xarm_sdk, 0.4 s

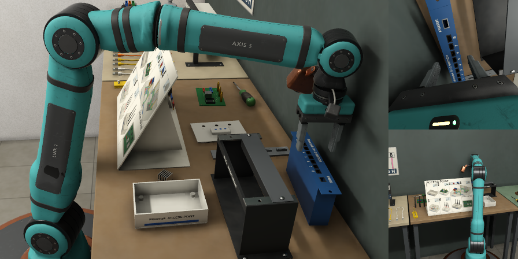R 677 277 151, 0 0 -100, -82 -58 0, 66. Base. Camera 847 -574 660, -43 74 -51, 85 53 5
arm.set_servo_cartesian([677.1, 276.5, 151.1, 179.9, 0.2, -54.8])
arm.set_gripper_position(509)
base.move(0.0, 0.0, 0.0)

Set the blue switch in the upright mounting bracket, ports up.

arm.set_servo_cartesian([678.8, 276.2, 118.7, 179.8, -0.3, -54.8])
